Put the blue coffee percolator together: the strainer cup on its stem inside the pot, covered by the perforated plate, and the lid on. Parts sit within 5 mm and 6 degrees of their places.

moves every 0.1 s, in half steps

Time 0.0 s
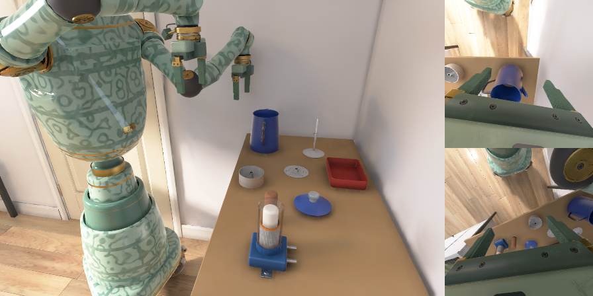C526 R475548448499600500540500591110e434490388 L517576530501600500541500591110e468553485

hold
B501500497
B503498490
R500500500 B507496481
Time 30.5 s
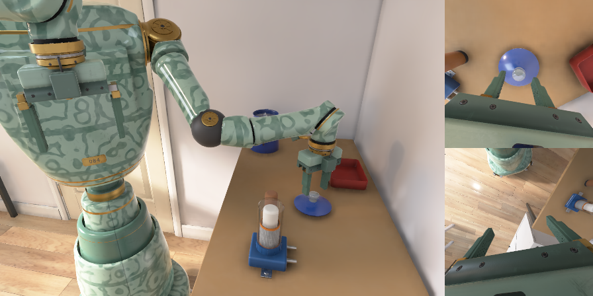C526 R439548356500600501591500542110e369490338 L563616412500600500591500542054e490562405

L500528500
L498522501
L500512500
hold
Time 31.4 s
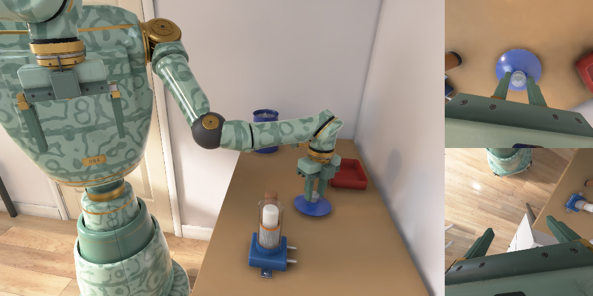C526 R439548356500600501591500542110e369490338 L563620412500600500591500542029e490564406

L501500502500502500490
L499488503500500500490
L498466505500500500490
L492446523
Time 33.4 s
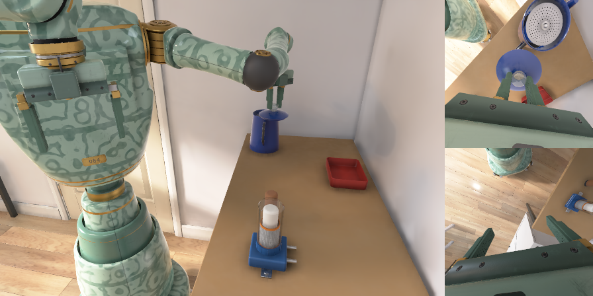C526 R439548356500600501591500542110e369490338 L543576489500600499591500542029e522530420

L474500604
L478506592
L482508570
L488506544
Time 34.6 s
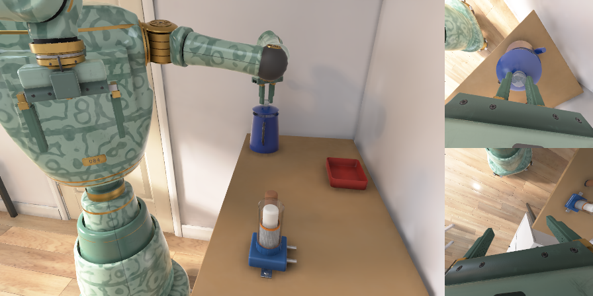C526 R439548357500600501591500542110e369490338 L540581513500600500591500542029e530531441

L500520506
L499518503
L500512500
hold
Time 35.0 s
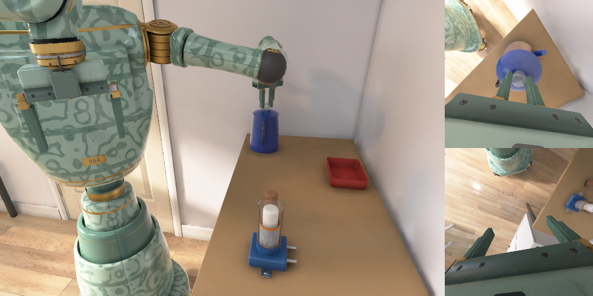C526 R439548356500600501591500542110e369490338 L540585514500600500591500542029e530533442

hold
hold
hold
L498500501500500500526
hold
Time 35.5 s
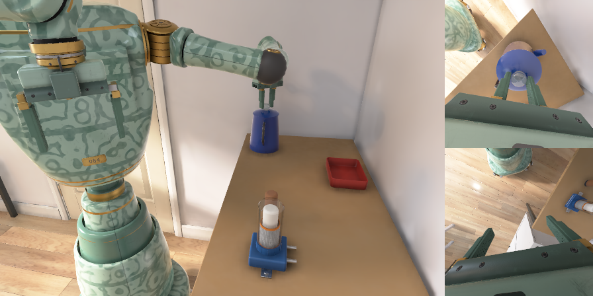C526 R439548356500600501591500542110e369490338 L540585514501600500591499542049e530533442

hold
hold
L500488500
L500468500
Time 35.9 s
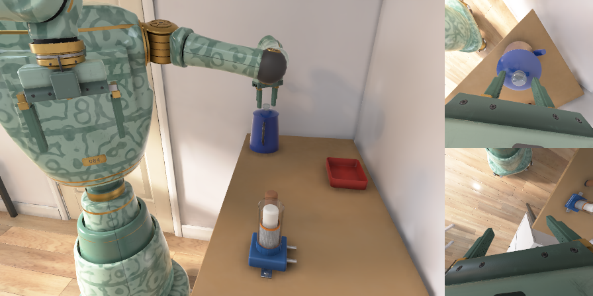C526 R439548356500600501591500542110e369490338 L540583514500600500591500542055e530533442

L502454488
L503458466
L507464439
L509470414
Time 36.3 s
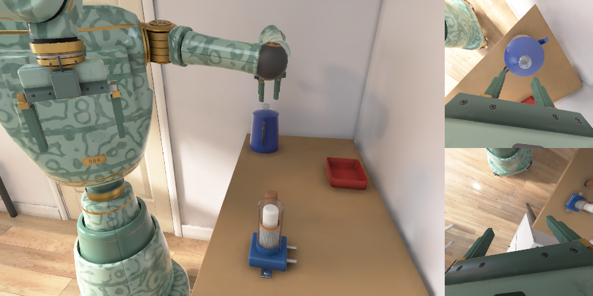C526 R439548357500600501591500542110e369490338 L542575505500600501591499542055e529528435

L510474400
L511476396
L511478398
L510480398
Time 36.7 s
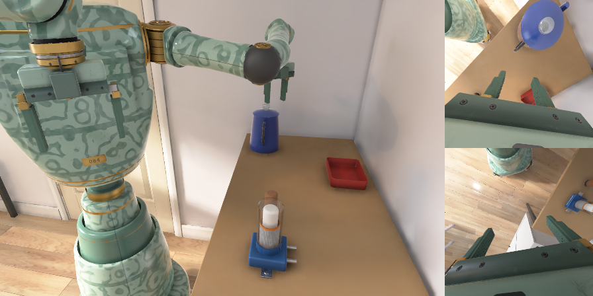C526 R439548356500600501591500542110e369490338 L544570483501600501591499542055e521527417

L509482412
L507486434
L503492460
L501496482
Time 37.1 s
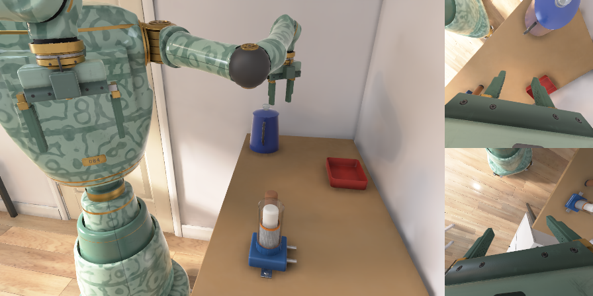C526 R439548356500600501591500542110e369490338 L545567471500600500591499542055e513526407

hold
hold
hold
hold
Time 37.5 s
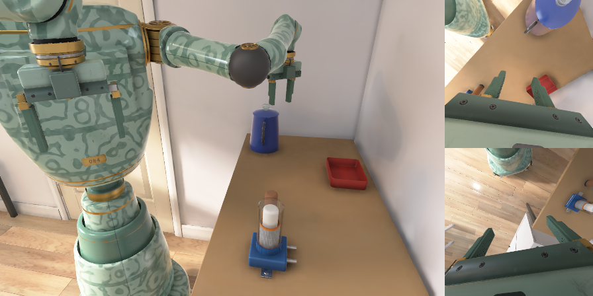C526 R439548356500600501591500542110e369490338 L545567471500600500591500542055e513526406

hold
hold
hold
hold
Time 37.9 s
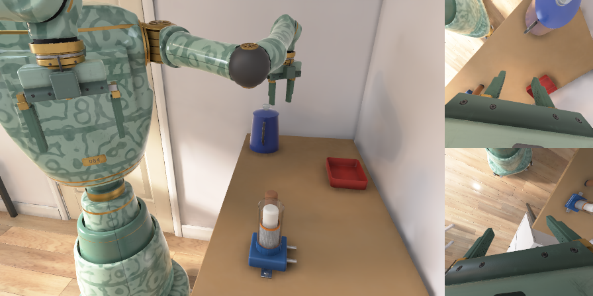C526 R439548356500600501591500542110e369490338 L545567471500600500591500542055e513526406

done
